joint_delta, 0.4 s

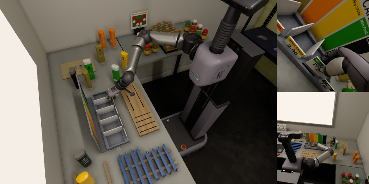R joints 85 48 76 99 -138 -57 69, 578 -153 57, 6 -11 -99, 100 0 6, 0, tips 12 35 104, 20 45 105, 5 45 105, -8 36 47. Torso joints 809. Base. Camera 677 472 955, -24 -55 -80, -92 39 1

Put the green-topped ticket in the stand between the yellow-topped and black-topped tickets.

R495498497497491505506500t506534479i496482490m499483489r500500500 B500500500
